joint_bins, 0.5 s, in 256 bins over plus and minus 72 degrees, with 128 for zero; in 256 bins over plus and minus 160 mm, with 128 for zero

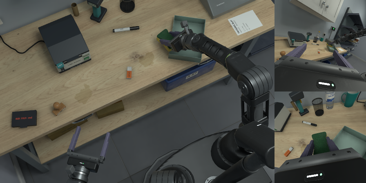R joints -48 27 -52 112 57 13 113, 649 -158 113, 68 17 -71, 24 -97 0, 50. L joints -28 -48 -74 128 31 60 72, 367 350 227, 74 -67 -7, -66 -74 9, 110. Torso joints 555. Camera -39 369 1577, 33 -17 -93, -48 -88 0

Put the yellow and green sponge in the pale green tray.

166 122 143 123 137 140 96 114 128 128 128 128 128 128 128 255 129
